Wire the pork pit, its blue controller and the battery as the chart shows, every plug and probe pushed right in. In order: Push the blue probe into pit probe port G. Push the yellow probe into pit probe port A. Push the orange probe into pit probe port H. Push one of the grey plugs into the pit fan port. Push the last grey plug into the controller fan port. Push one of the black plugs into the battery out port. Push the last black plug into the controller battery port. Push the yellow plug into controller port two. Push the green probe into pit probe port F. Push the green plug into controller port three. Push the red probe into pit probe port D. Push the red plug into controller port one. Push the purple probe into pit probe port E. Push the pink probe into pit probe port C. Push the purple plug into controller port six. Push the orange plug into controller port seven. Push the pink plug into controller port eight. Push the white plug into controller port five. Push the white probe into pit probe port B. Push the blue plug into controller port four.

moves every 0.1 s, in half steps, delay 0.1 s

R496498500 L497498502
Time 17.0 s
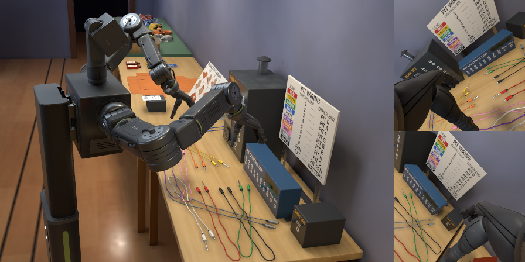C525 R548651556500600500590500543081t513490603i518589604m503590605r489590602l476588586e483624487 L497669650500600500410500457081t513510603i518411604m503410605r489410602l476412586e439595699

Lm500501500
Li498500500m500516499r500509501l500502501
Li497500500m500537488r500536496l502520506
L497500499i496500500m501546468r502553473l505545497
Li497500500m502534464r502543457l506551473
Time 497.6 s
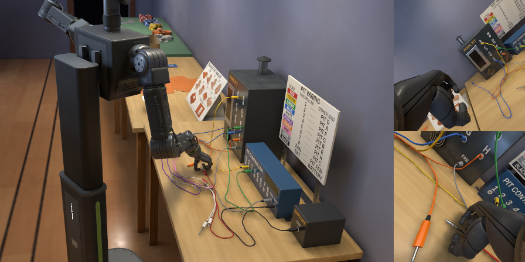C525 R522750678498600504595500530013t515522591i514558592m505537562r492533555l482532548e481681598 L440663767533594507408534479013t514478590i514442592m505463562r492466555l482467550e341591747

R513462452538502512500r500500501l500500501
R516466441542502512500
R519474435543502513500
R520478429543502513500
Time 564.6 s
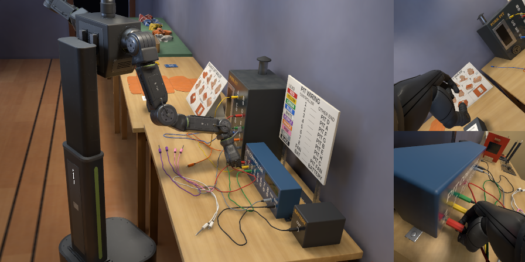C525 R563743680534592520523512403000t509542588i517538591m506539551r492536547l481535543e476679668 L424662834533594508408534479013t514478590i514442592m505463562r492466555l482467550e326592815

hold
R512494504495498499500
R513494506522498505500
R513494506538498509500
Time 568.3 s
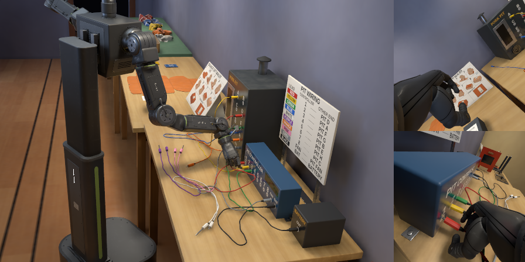C525 R560742680535593513524504403016t514521590i514563591m505536565r492534556l482533550e472680667 L425662834533594507408534479013t514478590i514442592m505463562r492466555l482467550e326591815

R488498496
Ri500498501
Ri500497501
Ri500497500
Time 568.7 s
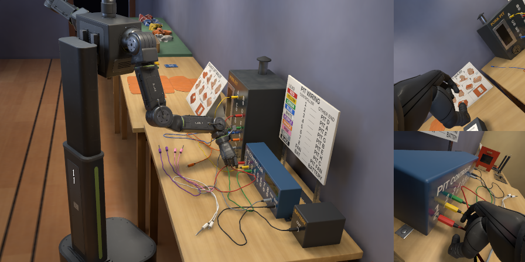C525 R558742679535593513524504403016t514521590i514562592m505536563r492534556l482533550e471680667 L425662834533594507408534479013t514478590i514442592m505463562r492466555l482467550e326592815

Ri500497500
R501500497
R505498501i500498499
R512498504
R518496506500502500500
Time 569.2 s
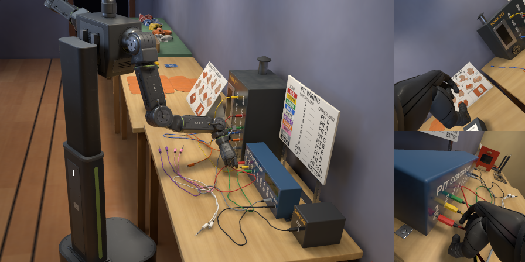C525 R559742680535593513524504403014t514521590i514558592m505536563r492534556l482533550e471680667 L425662834533594507408534479013t514478590i514442592m505463562r492466555l482467550e326592815

R518496506498502501500
hold
hold
hold
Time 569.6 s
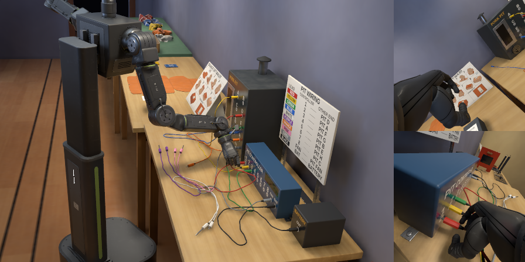C525 R561741681534593512523504403014t514521590i514558592m505536563r492534556l482533550e474680669 L425662834533594507408534479013t514478590i514442592m505463562r492466555l482467550e326592815

Rt500502500i500497500
Rt501504500i501495500
Ri501495500
Rt501503500i501495500m500501500
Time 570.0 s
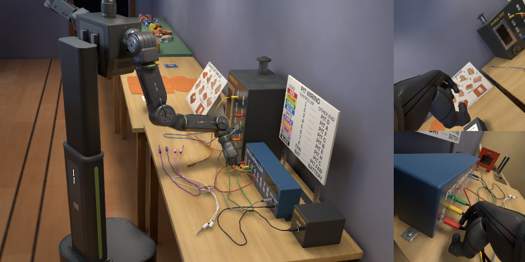C525 R561741681534593512523504403009t515524590i515554592m505536563r492534556l482533550e474680669 L424662834533594507408534479013t514478590i514442592m505463562r492466555l482467550e326591815

Rt500502500i499500500
Rt500502500i500501500
Rt500502500
Rt500503500
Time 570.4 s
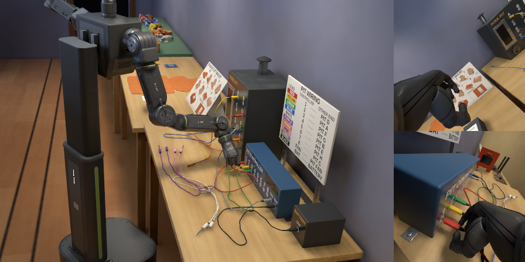C525 R561741681534593512523504403006t515526590i515554592m505537563r492534556l482533550e474680669 L425662834533594507408534479013t514478590i514442592m505463562r492466555l482467550e326592815

Rt500503500
Rt500503500
hold
Rt500502500
Rt500502500
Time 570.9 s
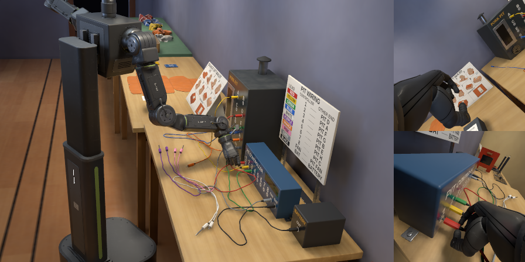C525 R561741681534593512523504403003t515530590i515554592m505537563r492534556l482533550e474680669 L425662834533594507408534479013t514478590i514442592m505463562r492466555l482467550e326591815

Rt500503500
Rt500499499i500498499
Rt500502498i500494498m500500498r500500498l500500499
Rm500500497l500500498
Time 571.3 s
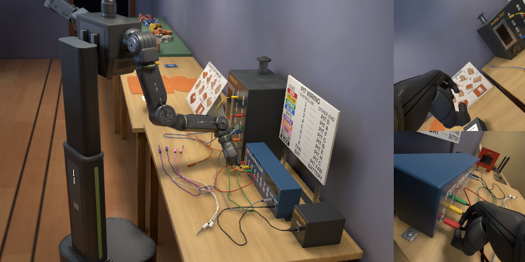C525 R561741681534593512523504403002t515530590i515554592m505537563r492534556l482533550e474680669 L425662834533594507408534479013t514478590i514442592m505463562r492466555l482467550e326591815

Ri500497499r500500497
Rt500503499i500497499m500500497l501500498
Rr500500498l501501498
Rt501504498m500500497r500500498
Ri501496498r500500498l500500498
